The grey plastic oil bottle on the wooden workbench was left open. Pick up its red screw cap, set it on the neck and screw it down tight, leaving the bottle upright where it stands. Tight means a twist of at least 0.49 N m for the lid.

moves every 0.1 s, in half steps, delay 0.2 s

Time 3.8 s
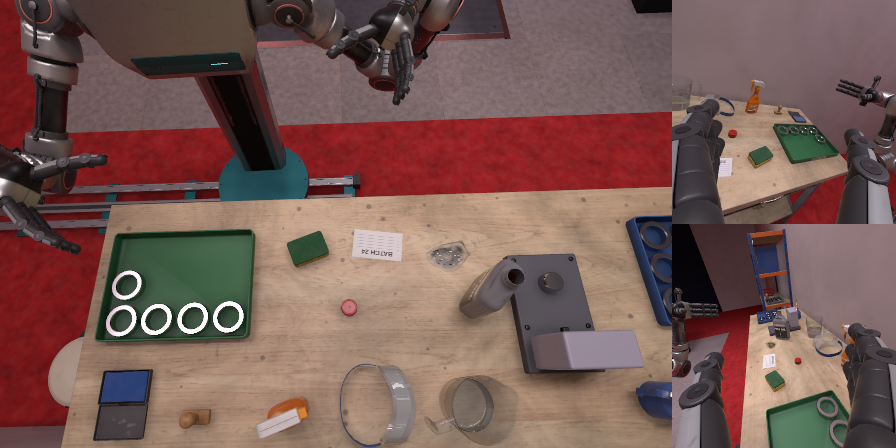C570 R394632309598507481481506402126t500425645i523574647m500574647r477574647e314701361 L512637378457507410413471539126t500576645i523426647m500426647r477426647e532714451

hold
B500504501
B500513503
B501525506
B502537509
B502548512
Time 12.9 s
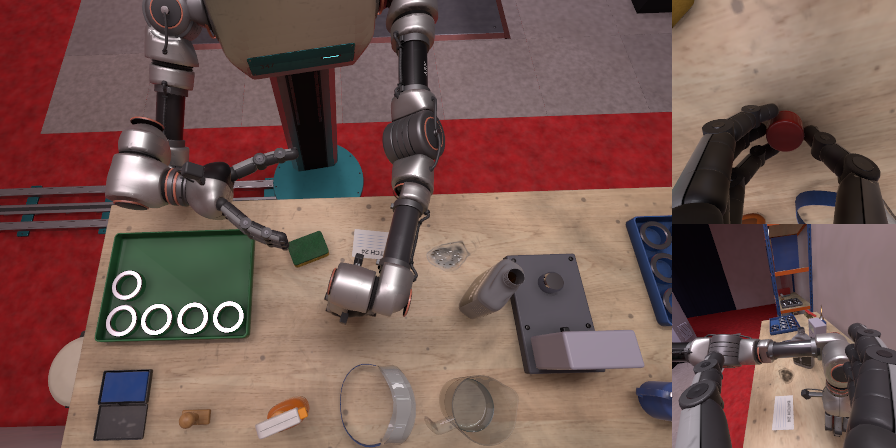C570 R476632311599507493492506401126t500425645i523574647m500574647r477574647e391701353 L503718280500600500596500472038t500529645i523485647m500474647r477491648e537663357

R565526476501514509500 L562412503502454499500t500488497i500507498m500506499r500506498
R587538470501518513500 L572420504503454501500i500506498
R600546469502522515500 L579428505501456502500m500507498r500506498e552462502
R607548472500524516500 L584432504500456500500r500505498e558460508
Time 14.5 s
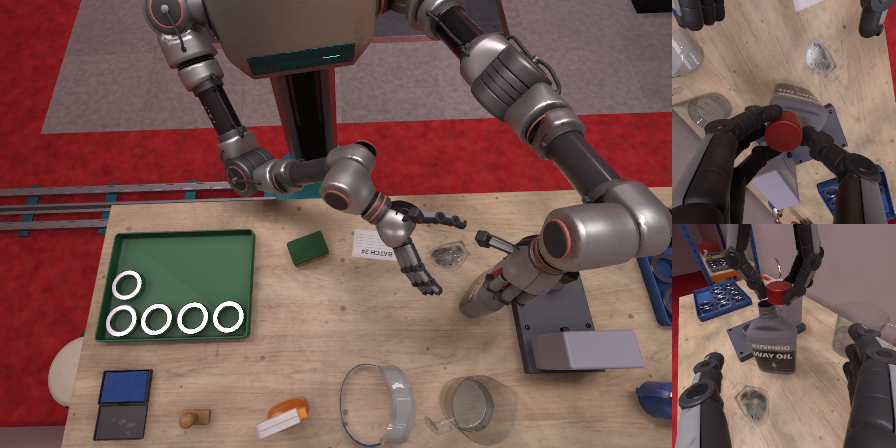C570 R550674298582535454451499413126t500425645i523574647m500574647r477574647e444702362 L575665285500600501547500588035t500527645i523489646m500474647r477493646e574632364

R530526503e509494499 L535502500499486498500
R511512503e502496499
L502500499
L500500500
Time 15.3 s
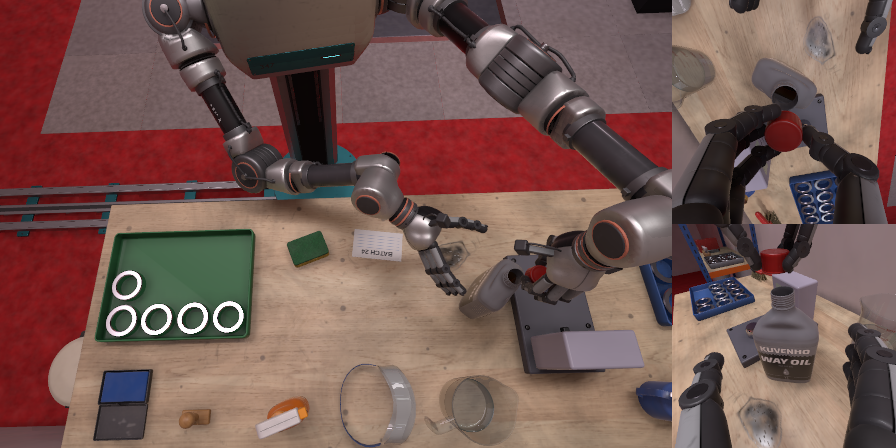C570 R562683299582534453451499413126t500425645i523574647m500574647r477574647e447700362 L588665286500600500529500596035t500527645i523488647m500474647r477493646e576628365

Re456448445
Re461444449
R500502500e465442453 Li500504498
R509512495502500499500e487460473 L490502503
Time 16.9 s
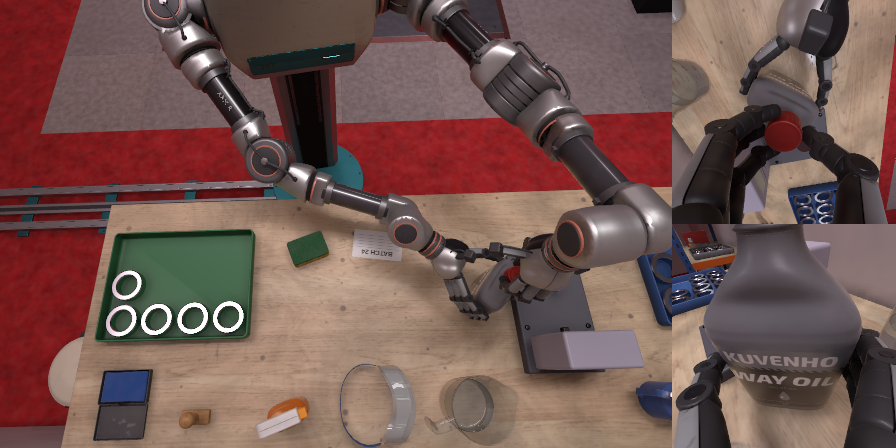C570 R580705289580534451448500415123t500429645i523569647m500569647r477569647e458685358 L582674287500600500529500596035t500527645i523488646m500474646r477492646e582640367

Rt500503500i500496500m500496500r500496500 L502506499501594502500i500504499m500507499r500501500
Rt500503500i500496500m500496500r500496500 L501506497500606500500t500489497m500508498
Rt500503500i500501500m500499500r500496500 L499506498500608500500
Rt500499500i500499500r500501500 L502506499500578500500
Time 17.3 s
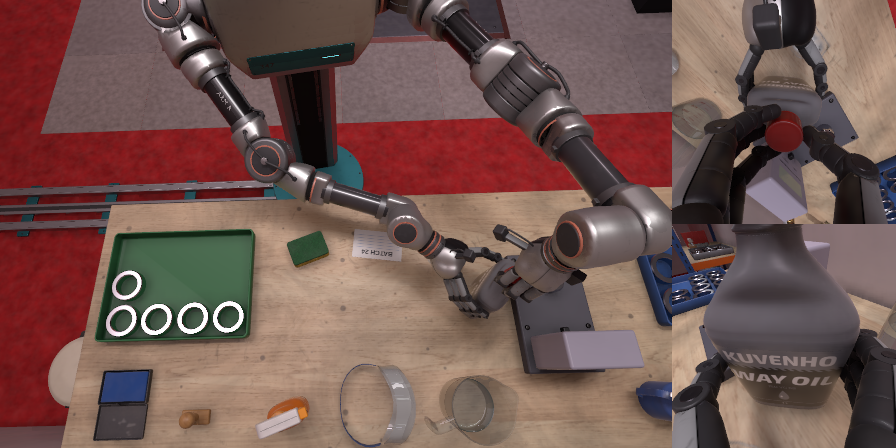C570 R579705289580534451448500415115t500432645i523565647m500565647r477565647e458685358 L582674287499600500570501571035t500527645i523488646m500474646r477493646e583640367

Rt500504502i500497501m500498501r500499501 L502506499500534500500
Rt500509502i500494501m500495501r500496501
Rt500512502i500493501m500494501r500494501
Rt500510502m500494501
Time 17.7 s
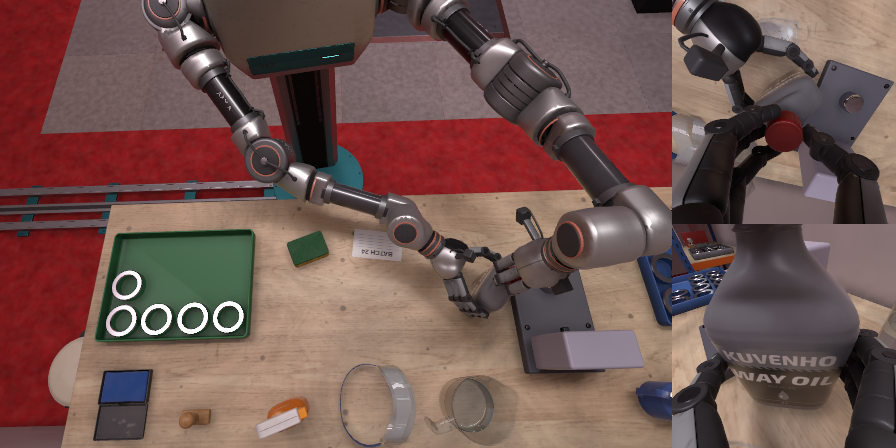C570 R579705289580534451448500415115t500432645i523565647m500565647r477564647e458685358 L582674287499600500597501523034t500527645i523488646m500475646r477493646e583639367

Rt500510502i500492501m500493501r500494501
hold
R503502498r500494501
hold
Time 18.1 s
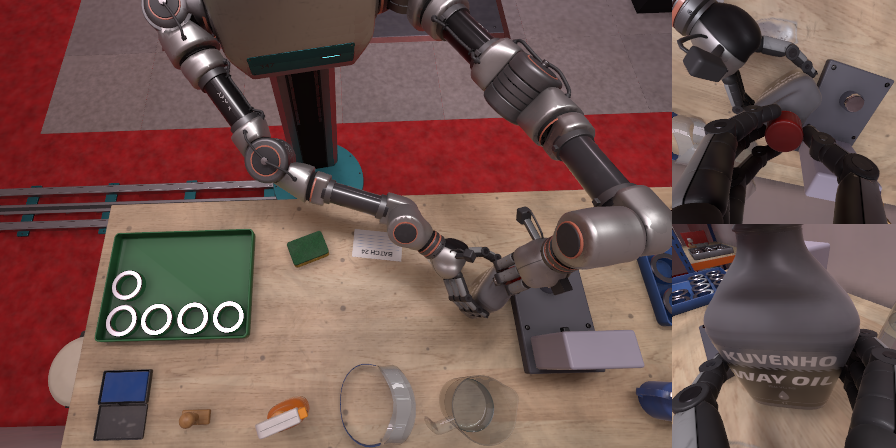C570 R579705289580534451448500415112t500434646i523564647m500564647r477563647e458685358 L582674287499600500597501523034t500527645i523488646m500475646r477493646e583639367

hold
Rt500514502i500492502m500492501r500493501 L501506497502546499500t500487496i500506498m500509498r500502499
Rt500525502i500486502m500487502r500487502 L499506498501592497500t500478492i500510496m500514496r500507497
Rt500531502i500483503m500483502r500484502 L499506498499608498500t500473489i500513495m500517495r500509496
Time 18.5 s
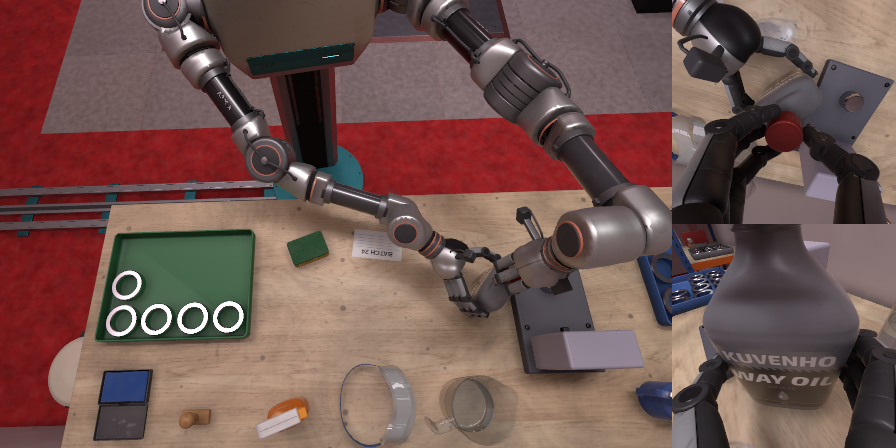C570 R579705289580534451448500415112t500434646i523564646m500563647r477563647e459685358 L582674287499600500597501523034t500527645i523488646m500475646r477493646e583639367

Rt500532501i500481502m500482502r500482502 L502506499500610500500
Rm500481502 L502506499500610500500t500473489
L500506500500610500500
L500506500500610500500m500517495
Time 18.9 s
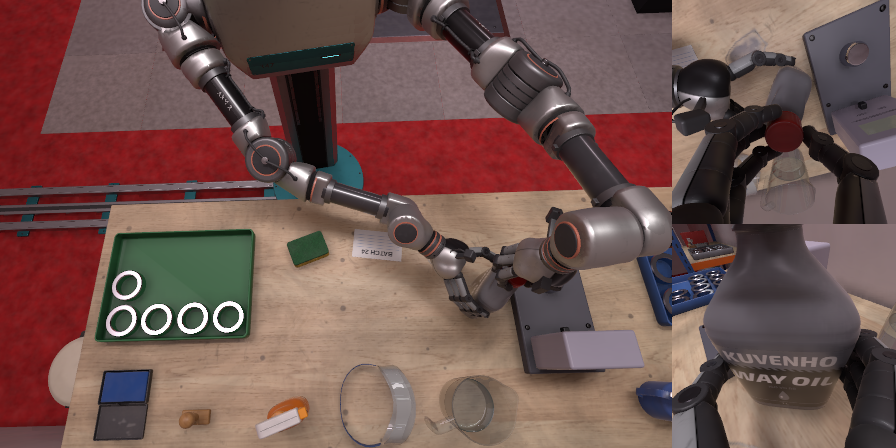C570 R580705289580534451448500415110t500435646i523564647m500563647r477563647e459685358 L582675287500600500587500450033t500526644i523489646m500475646r477494646e583639367

L502506499500610500500
L502506499500610500500
L502506499500608500500e500508500
L502506499498608501500
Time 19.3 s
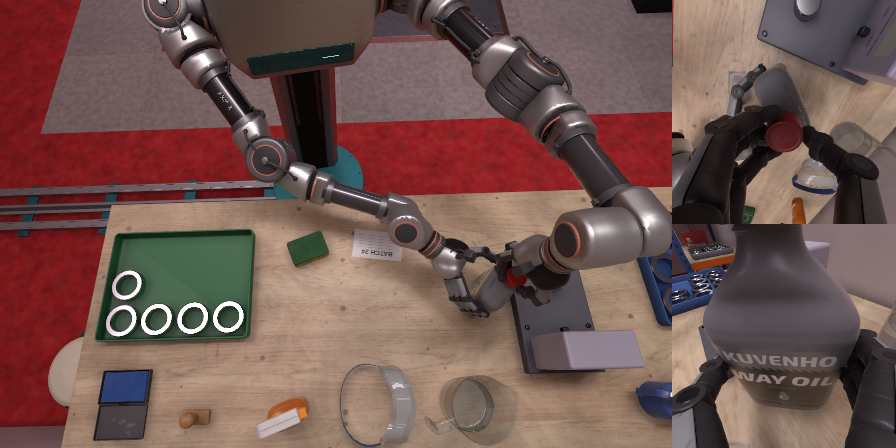C570 R580705289580534451448500415110t500435645i523564646m500563647r477562647e459685359 L582675287500600500522500402033t500526644i523489646m500475646r477494645e583638367

L502506499498610501500
L502506499500610500500
L502506499500610500500
L502506499498610501500
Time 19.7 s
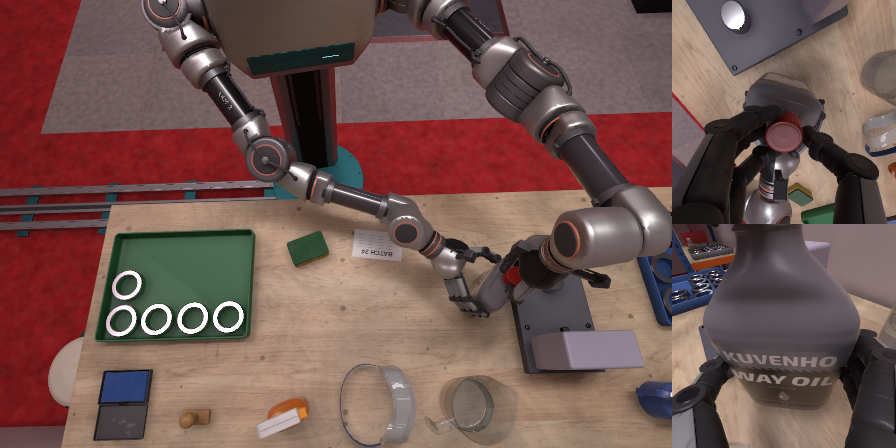C570 R580705289580534451448500415110t500435645i523564646m500563647r477562647e459684359 L582675288500600500443500418033t500526644i523489646m500475646r477494645e583639368

L502506499498606501500
L501506497500586500500
L501506497500564500500
L501506497501556502500
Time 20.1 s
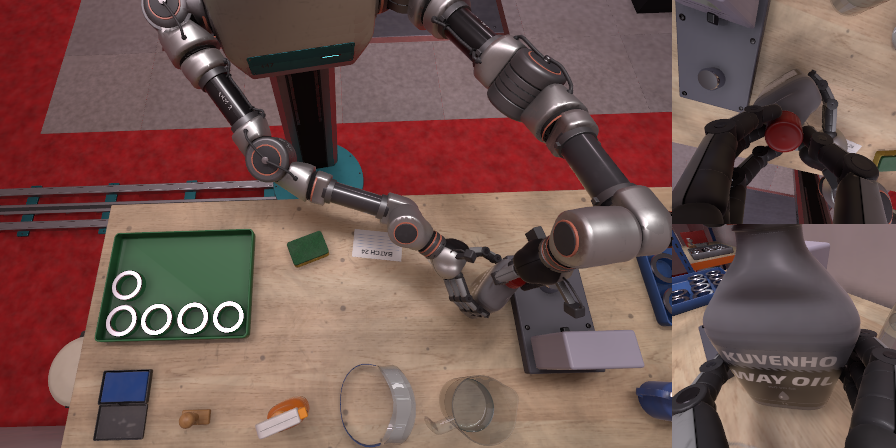C570 R580705289580534451448500415110t500435645i523564646m500563647r477562647e459684359 L582675288500600500401500485033t500526644i523488646m500475646r477494645e584638368

L501506497501556502500i500514494r500506498
L499506498501556502500
L499504498500556500500i500516493r500503499
L501504497500556500500
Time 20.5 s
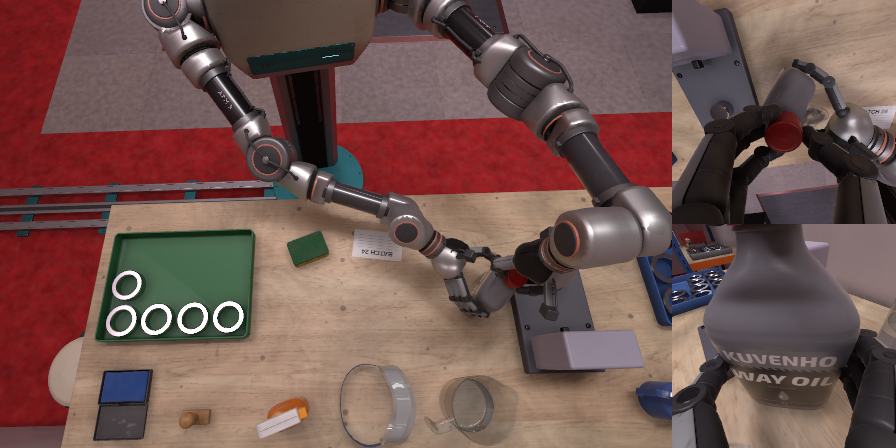C570 R580705289580534450447500415110t500435645i523564646m500563647r477562647e459685359 L582675288500600500404500529032t500525644i523487646m500475646r477497645e584638368

L501504497501554502500m500518494r500499500
L499504498501536502500
L499504498500516500500i500519492m500519494r500495502
hold
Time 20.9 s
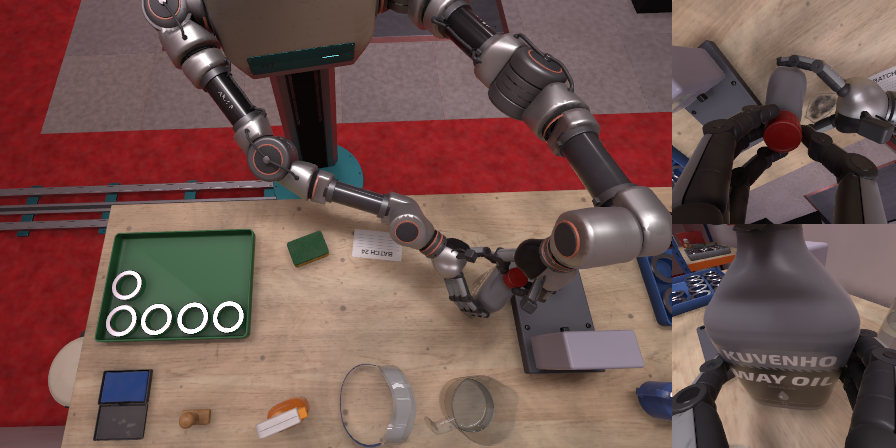C570 R580705289579534449446500416110t500435645i523564646m500563647r477562647e460685359 L582675288500600500422500562033t500525644i523486647m500474646r477500643e584637368

hold
L499504498500502500500t500481493i500515494m500515496r500496502
L499502498500498500500t500493498i500505498m500505499r500499501
L499502498503496501500t500501500i500499500m500499500r500499500
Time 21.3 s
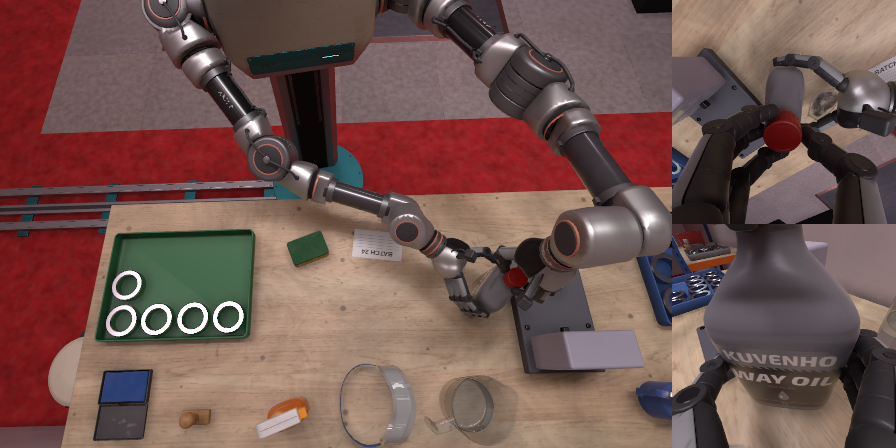C570 R580705289579534449446500416110t500435645i523564646m500563647r477562647e460685359 L582675288500600500425500566033t500524644i523485647m500474646r477501643e584637368

Rt500524502i500485502m500486502r500487502 L498502497503496501500t500501500i500499500m500499500
Rt500508502i500495501m500495501r500496501 L498502497500494500500t500502500i500499500m500499500r500497500
Rt500499500i500501500m500501500r500501500 L499502498500494500500t500502500i500498500m500498500r500496500
Rt500499500i500501500m500501500r500501500 Lt500506500i500493500m500494500r500489501
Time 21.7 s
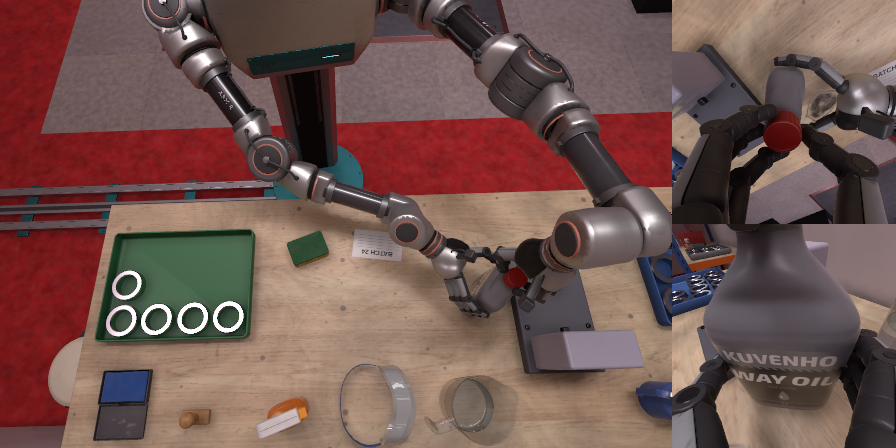C570 R580705289580534450447500415110t500435645i523564646m500563647r477562647e459685359 L582675288500600500422500562036t500526644i523484647m500472646r477501643e584637368

Rt500498500i500502500m500501500r500501500 Lt500513500i500484500m500488500r500479502
Rt500498500i500502500m500502500r500502500 L499500498t500517501i500473499m500485500r500460503
Rt500494500i500505500m500505500r500505500 L500498500500498500500t500517501i500474499m500482500r500451501
Rt500492500i500507500m500508500r500508500 L500488500500494500500t500511500i500474497m500487499r500455498
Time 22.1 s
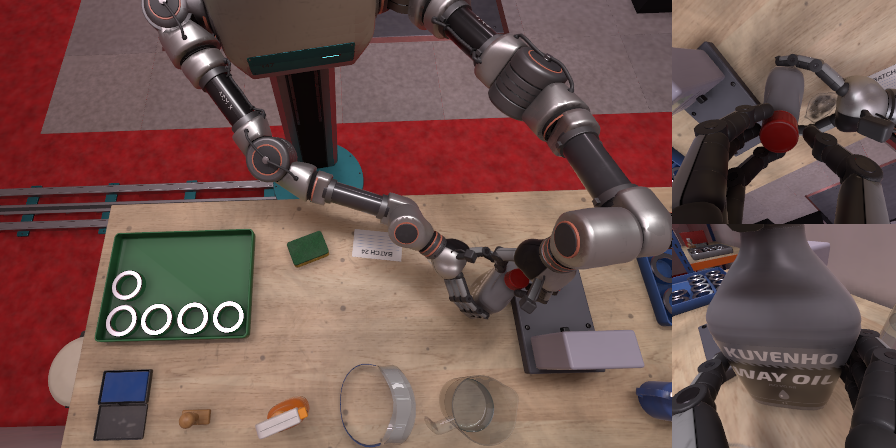C570 R580705289580534451448500415115t500433645i523567646m500566646r477565647e459684359 L582676288500600500420500560048t500531644i523478646m500466647r477494643e584637368

R498498501i500505501 L501472502500490500500t500504500i500488499m500493500r500474498
R486484508r500504500 L501456509493484500500t500499500i500501501m500501500r500500501
R474466515 L499450519484478500500t500499500i500508502m500506500r500511503
R460448523 L500450532479478503500t500499500m500507500e567520547
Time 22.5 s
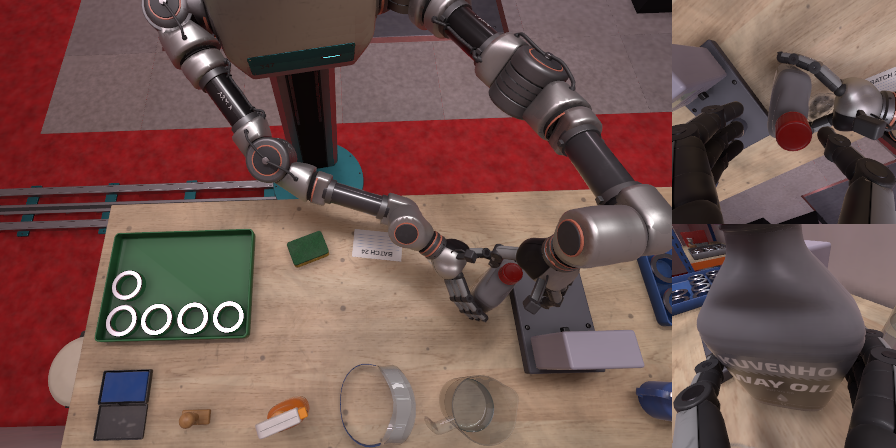C570 R580705289580534451448500415126t500425645i523574646m500574646r477573646e459685358 L582672288500600500417500556081t500546645i523449645m500448646r477445644e584635368

R453436530 L504456542475478505500m500507500r500507501
R451432531e433490461 L503466549475476505500i500502500
R453434530 L503472552476478507500
R462448522 L501480541481484507500
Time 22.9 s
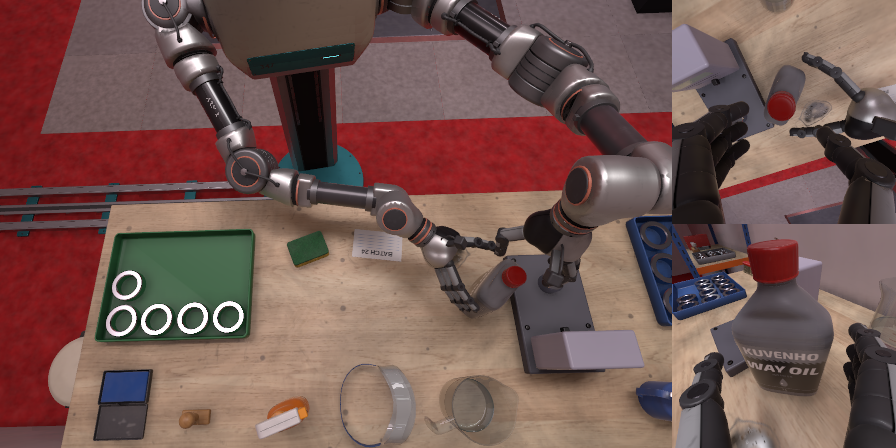C570 R572695294580534451448500415126t500424645i523574647m500575646r477574646e446686352 L582662294500599484409507541073t500545645i523456647m500454646r477455646e597638377

R474466515 L500488528489490504500
R488484507501500502500 L501496513
R497496499
L501502497501500502500
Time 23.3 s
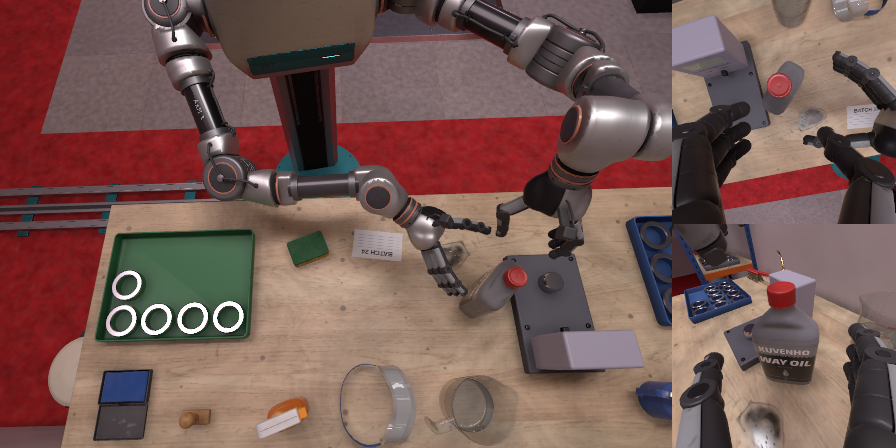C570 R563683299580534451448500415126t500424645i523574647m500575646r477574646e436684346 L582657302500595469404509528071t500545645i523457647m500457646r477456646e608643388

hold
hold
hold
L501500502
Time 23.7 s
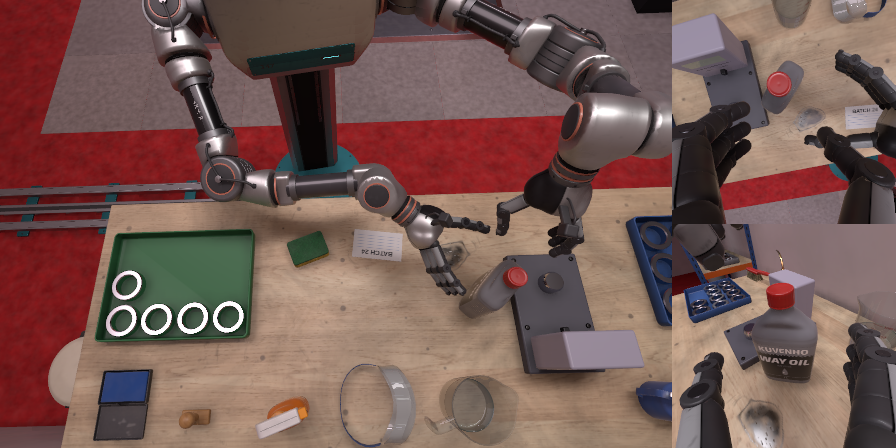C570 R563683299580535451448500415126t500424645i523574647m500575646r477574646e436684346 L582657303499595469404508528071t500545645i523457647m500457646r477456646e608643388

R498498501
hold
R500500500
hold
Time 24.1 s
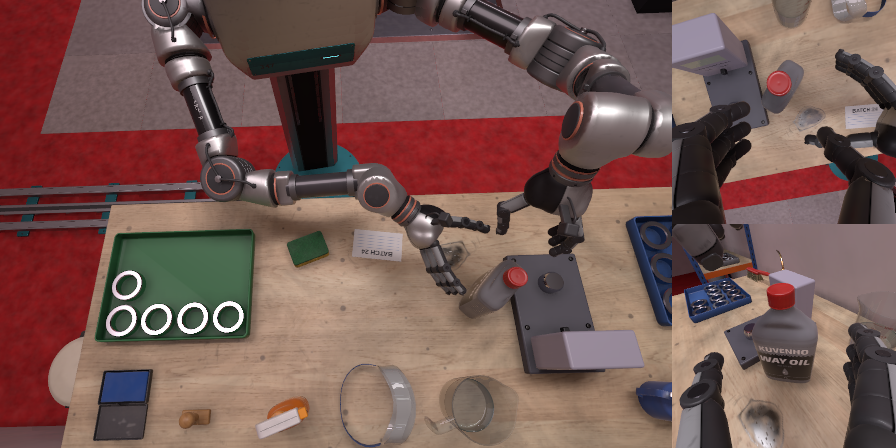C570 R563683299580535451448500415126t500424645i523574647m500575646r477574646e436684346 L582657303499595469404508528071t500545645i523457647m500457646r477456646e608643388

hold
hold
hold
hold
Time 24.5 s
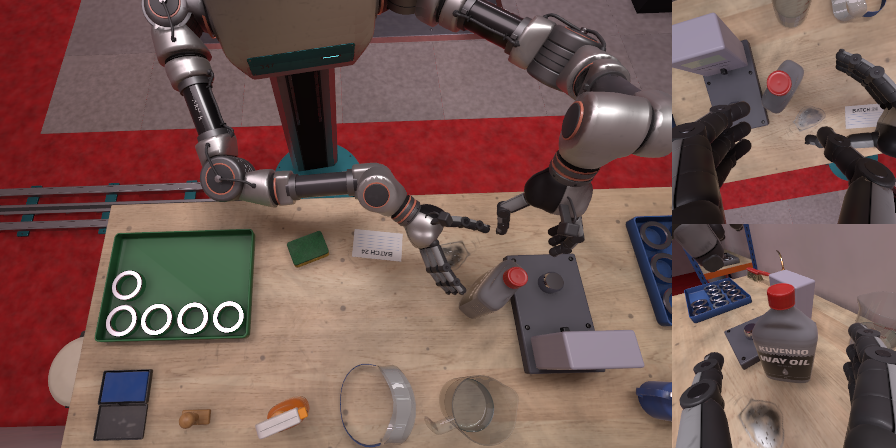C570 R563683299580535451448500415126t500424645i523574647m500575646r477574646e436684346 L583657303499595469404508528071t500545645i523457647m500457646r477456646e608643388

hold
hold
hold
hold
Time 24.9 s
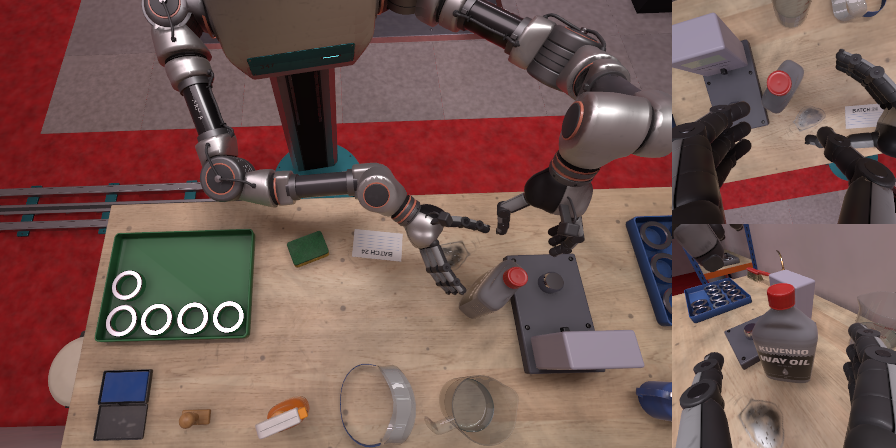C570 R563683300580535451448500415126t500424645i523574647m500575646r477574646e436684346 L583657303499595469404508528071t500545645i523457647m500457646r477456646e608643388

hold
hold
hold
hold
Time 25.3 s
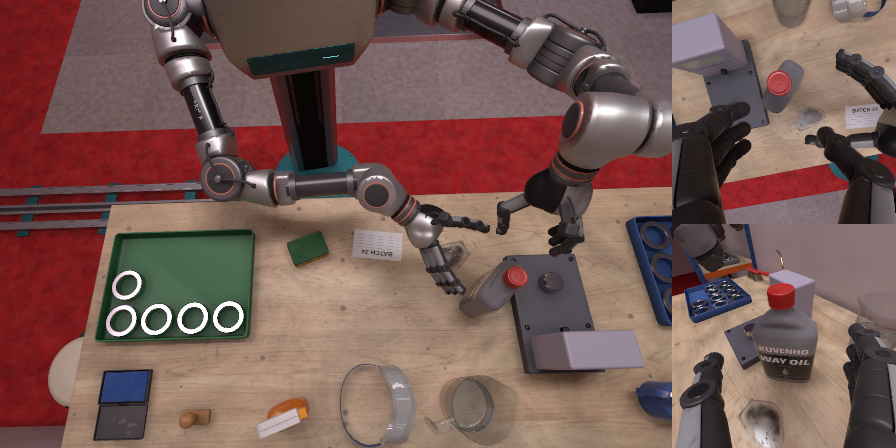C570 R563683299580535451448500415126t500424645i523574647m500575646r477574646e436684346 L583657303499595469404508528071t500545645i523457647m500457646r477456646e608643388

done
